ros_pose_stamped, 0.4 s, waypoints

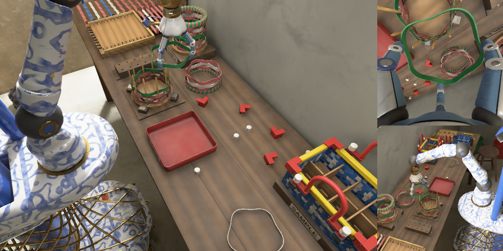R 530 142 186, -1 -2 -100, 91 41 -1, 136, tips 0 -80 146, 75 44 143, -52 32 148. Base. Camera 195 -593 757, 29 56 -77, 88 -48 -1
pose: {position: {x: 0.5304, y: 0.1422, z: 0.1864}, orientation: {x: 0.541, y: 0.841, z: -0.010, w: 0.002}}
gripper: {position: 0.1360}
thumb: {thumb_x: 0.0000, thumb_y: -0.0797, thumb_z: 0.1463}
index: {index_x: 0.0753, index_y: 0.0442, index_z: 0.1435}
middle: {middle_x: -0.0520, middle_y: 0.0318, middle_z: 0.1476}
base: {forward: 0.0000, left: 0.0000, turn_left: 0.000}

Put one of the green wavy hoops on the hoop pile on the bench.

pose: {position: {x: 0.6231, y: 0.1322, z: 0.1823}, orientation: {x: 0.537, y: 0.843, z: -0.005, w: 0.010}}
gripper: {position: 0.1205}
thumb: {thumb_x: 0.0010, thumb_y: -0.0641, thumb_z: 0.1504}
index: {index_x: 0.0353, index_y: 0.0242, index_z: 0.1525}
middle: {middle_x: -0.0220, middle_y: 0.0268, middle_z: 0.1456}
base: {forward: -0.0002, left: 0.0000, turn_left: 0.000}
